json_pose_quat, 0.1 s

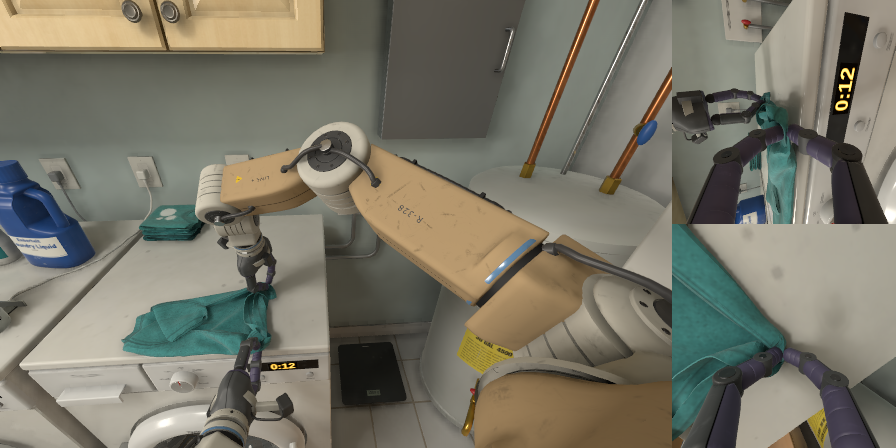R 553 -286 34, 19 -23 -95, 33 -90 28, 0, tips 0 -9 147, 0 6 147. L 418 -175 24, 70 -65 -30, -27 15 -95, 0, tips 0 10 144, 0 -6 143. Base. Head -45 31. Camera 90 -64 500, 60 -60 -52, -70 -71 0
{"right": {"position": [0.553, -0.286, 0.034], "rotation": [0.132, 0.972, 0.178, 0.073], "gripper": 0.000, "thumb": [0.000, -0.009, 0.147], "index": [0.000, 0.006, 0.147]}, "left": {"position": [0.418, -0.175, 0.024], "rotation": [0.214, -0.351, 0.726, -0.551], "gripper": 0.000, "thumb": [0.000, 0.010, 0.144], "index": [0.000, -0.006, 0.143]}, "base": [0.000, 0.000, 0.000], "head": [-0.780, 0.549]}

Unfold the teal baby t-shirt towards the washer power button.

{"right": {"position": [0.554, -0.286, 0.034], "gripper": 0.008, "thumb": [0.000, -0.014, 0.146], "index": [0.000, 0.013, 0.146]}, "left": {"position": [0.418, -0.176, 0.024], "thumb": [0.000, -0.005, 0.137], "index": [0.000, 0.014, 0.132]}}
